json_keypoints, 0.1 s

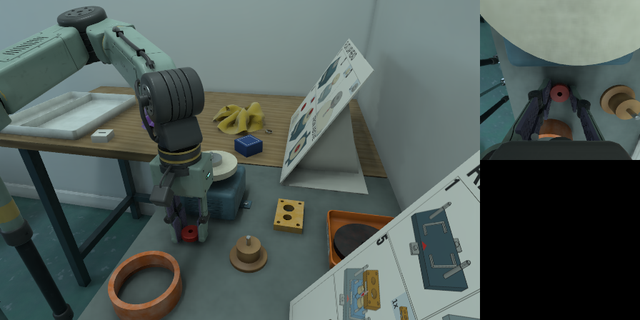R 541 121 821, 0 0 -100, 100 -4 0, 32. Base. Camera 709 -243 1185, -18 85 -50, 98 20 -1
{"arm": {"points": [540.8, 120.5, 940.6, 515.4, 121.8, 820.6, 566.9, 119.7, 820.7]}, "base": [0.0, 0.0, 0.000]}

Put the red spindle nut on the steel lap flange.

{"arm": {"points": [540.8, 120.5, 960.6, 519.5, 121.1, 840.6, 562.7, 120.4, 840.7]}}
